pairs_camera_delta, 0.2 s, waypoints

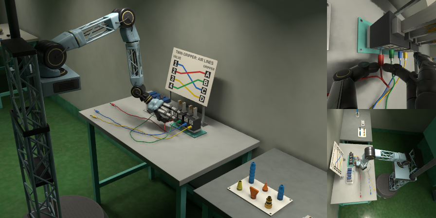R 39 73 2401, 72 69 8, 43 -35 -83, 8, tips 0 -18 159, 30 94 177, 0 13 161, -30 100 174. Base. Camera 1116, 0 -91 -41

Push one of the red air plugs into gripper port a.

position x=+2 y=-1 z=+1 rotation rx=+0.1 ry=+0.1 rz=-0.2 grip=-8 thumb thumb_x=+0 thumb_y=+18 thumb_z=-12 index index_x=+0 index_y=+0 index_z=+0 middle middle_x=+0 middle_y=-27 middle_z=-19 ring ring_x=+0 ring_y=-2 ring_z=+0 | base forward=+0 left=+0 turn_left=+0.0
